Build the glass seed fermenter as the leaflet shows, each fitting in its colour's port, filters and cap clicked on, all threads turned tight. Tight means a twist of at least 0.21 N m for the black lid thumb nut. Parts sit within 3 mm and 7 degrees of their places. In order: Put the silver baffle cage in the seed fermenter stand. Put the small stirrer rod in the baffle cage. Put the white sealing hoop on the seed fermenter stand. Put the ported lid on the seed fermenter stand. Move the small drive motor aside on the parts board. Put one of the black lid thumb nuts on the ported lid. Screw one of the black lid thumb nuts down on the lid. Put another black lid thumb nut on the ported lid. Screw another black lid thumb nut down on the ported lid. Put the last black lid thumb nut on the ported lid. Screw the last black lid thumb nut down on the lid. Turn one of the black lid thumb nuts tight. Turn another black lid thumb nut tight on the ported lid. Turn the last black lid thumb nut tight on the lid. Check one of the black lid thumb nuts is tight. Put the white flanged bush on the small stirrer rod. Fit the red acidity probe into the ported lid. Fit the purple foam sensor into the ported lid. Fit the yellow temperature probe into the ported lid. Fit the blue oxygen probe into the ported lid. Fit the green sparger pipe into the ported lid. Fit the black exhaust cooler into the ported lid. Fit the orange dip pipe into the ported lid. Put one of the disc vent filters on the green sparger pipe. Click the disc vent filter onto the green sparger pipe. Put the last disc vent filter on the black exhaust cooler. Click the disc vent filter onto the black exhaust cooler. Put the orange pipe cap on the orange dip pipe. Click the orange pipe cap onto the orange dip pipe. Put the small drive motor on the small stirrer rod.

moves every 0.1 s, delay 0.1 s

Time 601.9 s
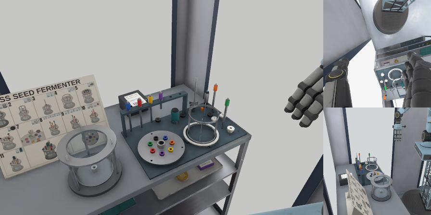C535 R605582364500600500401500484152t500408676i530590678m500590678r470590678e569438285

hold
Ri500503499r500503499
Ri500513494r500513494
Ri500520490r500520490
Ri500528482r500528482
Ri500522485r500522485
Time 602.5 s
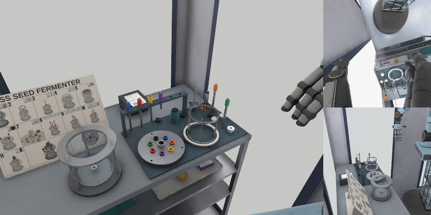C535 R605582364500600500401500484152t500408676i530609669m500590678r470609669e569438285

Ri500515489r500515489
Ri500508494r500508494
hold
hold
R494502507500501500500t500504500m500497500
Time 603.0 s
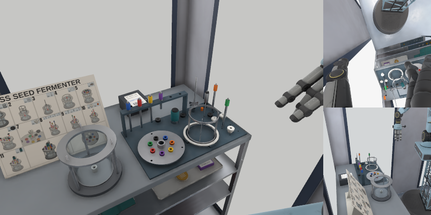C535 R605582364500600500401500484152t500407676i530624658m500590678r470624658e569438285

R484505517500503500500t500507500m500493500
R475508527500504500500t500510500m500490500
R469510533500505500500t500511500m500489500
R467511534500506500500t500510499m500490499e547509523
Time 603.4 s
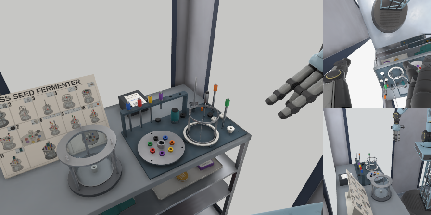C535 R598585371501600500401501489142t500416676i530624658m500581679r470624658e581439289

R469511533500506501500t500508499m500489499
R471510532500505501500t500507499m500489499
R471510531501505501500t500506500m500489500
R470510531501505500500t500507500m500495500
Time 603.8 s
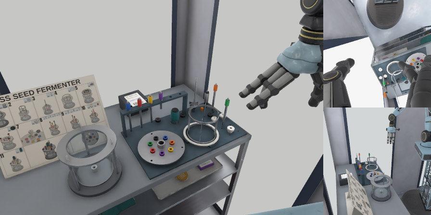C535 R586589385501600499400501496119t500425676i530624658m500568678r470624658e595443301

R470510532501505500500t500507500m500496500
R469510533501506500500t500506500m500499500
R468510535500506501500t500501501i500499500m500490501r500499500
R465511537500506501500t500498500i500501499m500499500r500501499
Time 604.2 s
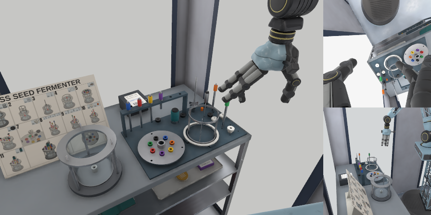C535 R573593398501600500400501505108t500432676i530624658m500563678r470624658e598449317

R464512539501506500500t500501500e501519544
R463512539501506500500t500503500m500502500
R463512539501506500500t500505500i500504496m500502500r500504496
R463512539501507500500i500503497r500503497
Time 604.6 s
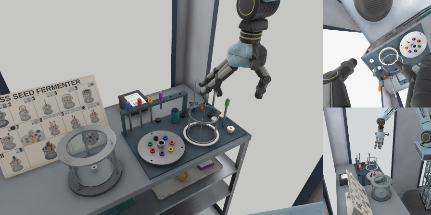C535 R560597412500600499401500513106t500432676i530622659m500561678r470622659e598455331

R463513540501507500500
R464514539501506500500i500504497r500504497
R467517535501505500500
R477524524501504501500i500502498r500502498
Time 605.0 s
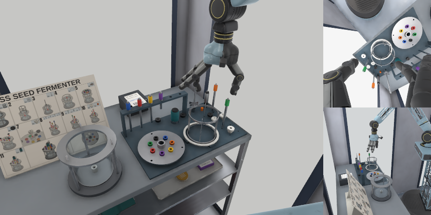C535 R543604429501600499403501523103t500435676i530624658m500562678r470624658e590467352

R488528512e496519523
R498525504e501513514
R500518500501500500500e501508508
R500511499
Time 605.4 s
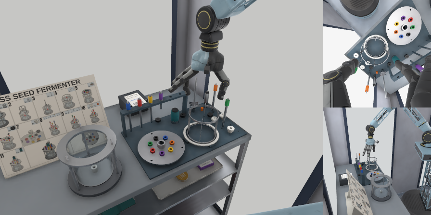C535 R539614434500600499403500526103t500435676i530625657m500562678r470625657e588473360

R500507499
R501504500
hold
R500501500
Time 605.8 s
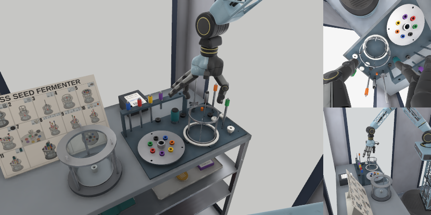C535 R539617434500600500403500526103t500435676i530625657m500562678r470625657e588474361

hold
hold
R503510499
R505520498
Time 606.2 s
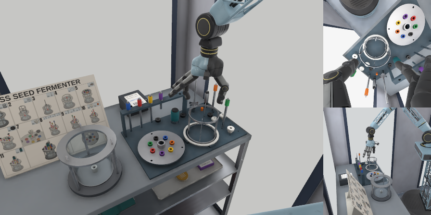C535 R539617434500600500403500526103t500435676i530625657m500562678r470625657e588474361

R505524498
R503519498
R501512498
R500508499
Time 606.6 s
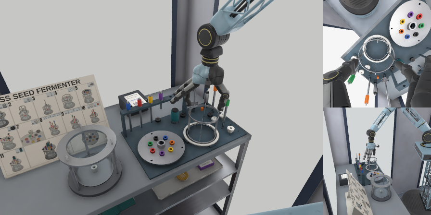C535 R540626433500600500403500526103t500435676i530625657m500562678r470625657e588478365

R500505500
R500503500
hold
hold
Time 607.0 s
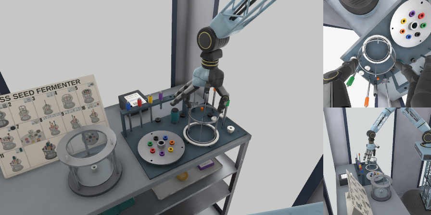C535 R540627433500600500403500526103t500435676i530625657m500562678r470625657e588479365

hold
R500501500
hold
R500502500
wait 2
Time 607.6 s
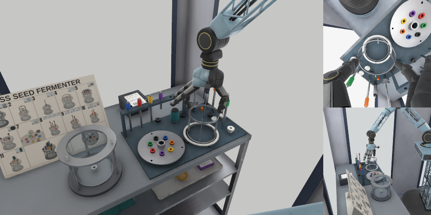C535 R540628433500600500403500526103t500435676i530625657m500562678r470625657e588479365

hold
Rt500503500m500496500
Rt500505500m500495500
Rm500495500
Rm500495500
Rt500503500m500499500
hold
Rt500503500
Rt500503500
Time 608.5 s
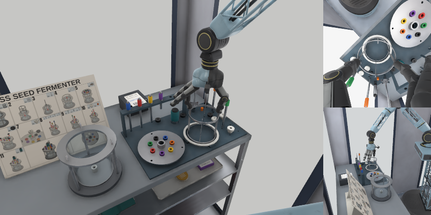C535 R540628433500600500403500526093t500442676i530625657m500558678r470625657e588479366

Rt500503500
hold
Rt500503500
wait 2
Rt500500499m500495500
Rt500508499i500495505m500482499r500495504
Rt500516499i500493506m500471497r500493506
Rt500520499i500493506m500467496r500493506
Ri500492506m500467496r500492506
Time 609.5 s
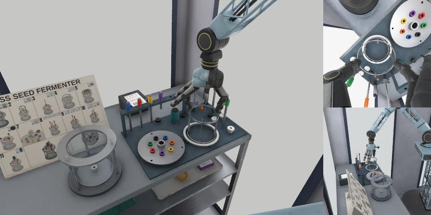C535 R540628433500600500403500526091t500443676i530620661m500557678r470620661e588479366

Ri500492506r500492506
Ri500492506r500492506
Ri500492505r500492505
R500499500i500492505r500492505
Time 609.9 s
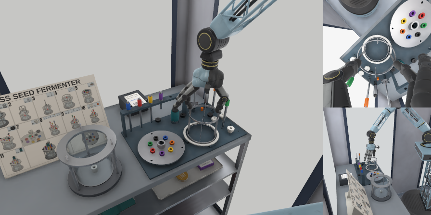C535 R540628433500600500403500526091t500443676i530611668m500558678r470611668e588479366

R500498500i500493504r500492505
R500496500t500520498i500492504r500492505
R500492500
R498488499i500494503
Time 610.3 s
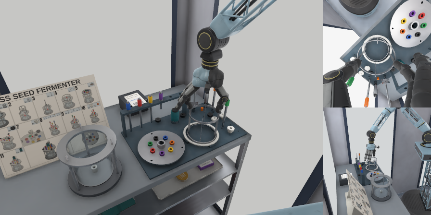C535 R540628433500600500403500526091t500443676i530603672m500557678r470603673e588479365

R496484498i500494503
R491481496
R486478494
R479476491
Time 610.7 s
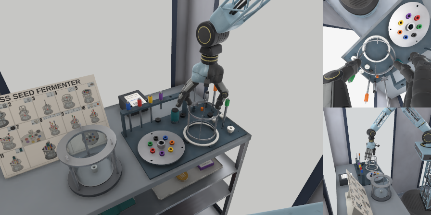C535 R539622433500600500403500526091t500443676i530596676m500557678r470600675e587476362

R473474489
R467474485
R461474483e484487489
R456475480
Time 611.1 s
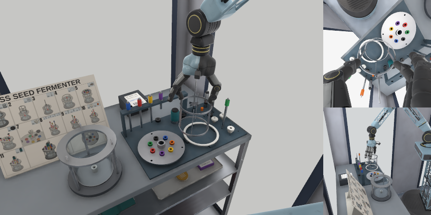C535 R528612428500600500403500526093t500442676i530595676m500558678r470599675e582470357

R452475479
R450476478
R450475478
R451476478
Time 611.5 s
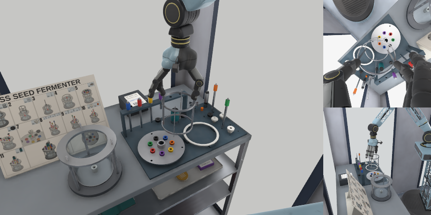C535 R509602420500600500403500526093t500442676i530595676m500558678r470599675e573464352

R450475478
R449475478500501500500e479495493
R449475478
R451476479
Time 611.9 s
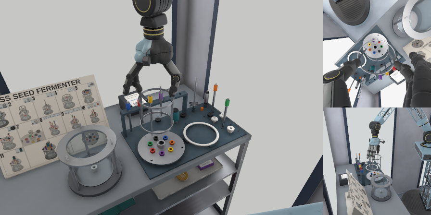C535 R486591409501600501404501527093t500442676i530595676m500558678r470599675e561461348

R450476478
R449475478
R450475478
R451476478
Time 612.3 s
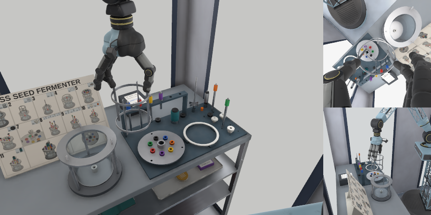C535 R469582401501600501404500527093t500442676i530595676m500558678r470599675e554460345

R451479479
R453484480e477506503
R458490481
R465497484499501501500
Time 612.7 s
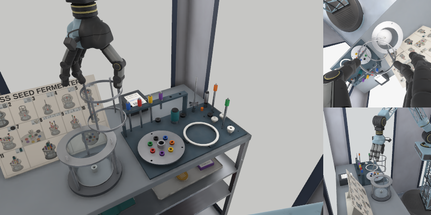C535 R449574392501600500404500527093t500442676i530595676m500558678r470599675e544461344

R471502487
R477509490
R483515493
R490518495
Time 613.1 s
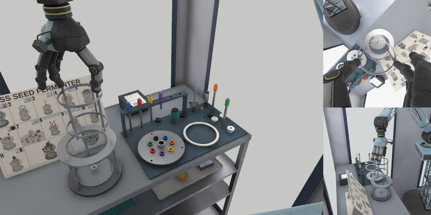C535 R435575386500600500404500528093t500442676i530595676m500558678r470599675e534465347

R496519498
R499517499
R501514499
R501510500
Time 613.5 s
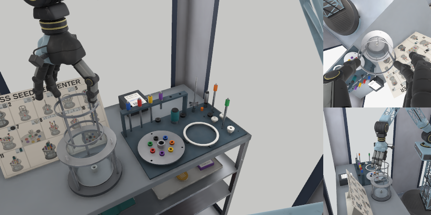C535 R433582385500600500404500528093t500442676i530595676m500558678r470599675e532467349

R501507500
hold
R500501500
hold
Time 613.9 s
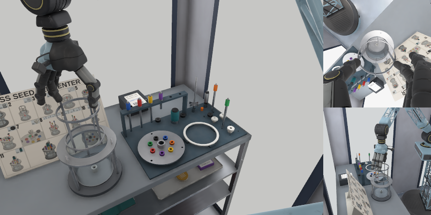C535 R433586385500600500404500528093t500442676i530595676m500558678r470599675e531468350

hold
R500503501
R501507503
R501510503499499500500
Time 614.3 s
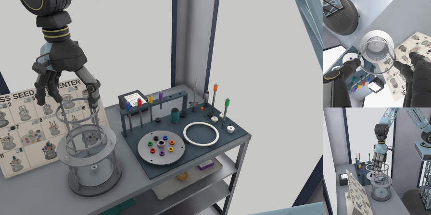C535 R433586385500600500404500528093t500442676i530595676m500558678r470599675e531468350

R501510502
R500509501
R501510501
R500511500
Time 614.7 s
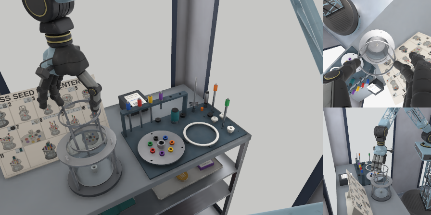C535 R433591386500600499404500527093t500441676i530595676m500558678r470599675e530470352

R501511500
R501514502
R502515503e498507507
R502515504
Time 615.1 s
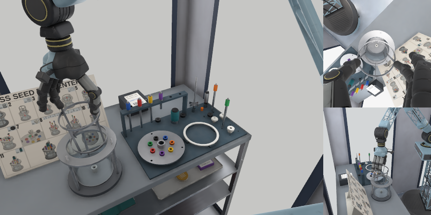C535 R433592385499600499404499526093t500441676i530595676m500558678r470599675e530471352

hold
hold
R503510504
R502507503
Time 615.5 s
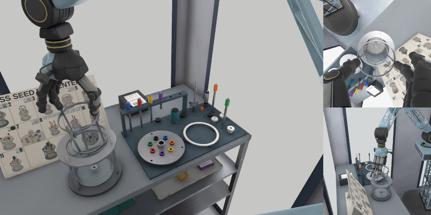C535 R432592385499600498403499526093t500441676i530595676m500557678r470599675e530471353

R501504502
R501501501
R501499501
R501497500
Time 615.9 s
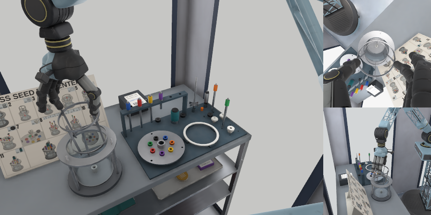C535 R432592385499600498403500526093t500441676i530595676m500557678r470599675e530471353

R501495500
R501494500
R501493500501501499500
R501493500
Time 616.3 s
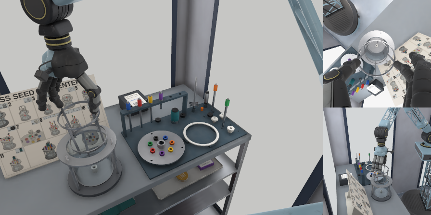C535 R433591385500600499404500527093t500441676i530595676m500557678r470599675e530470352

R500494500
R501495500
R501496500
R500496500
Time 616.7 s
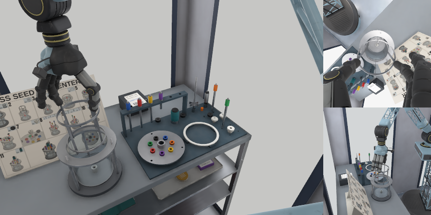C535 R433588385500600499404500527093t500441676i530595676m500557678r470599675e530469351

hold
hold
hold
R501501500501499501500
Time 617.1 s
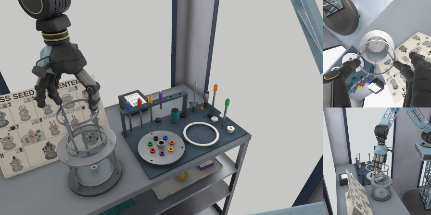C535 R433588385500600499404501527093t500441676i530595676m500557678r470599675e530469351

R501503500501498502500
R502504500
R501505500500499501500
R501506500
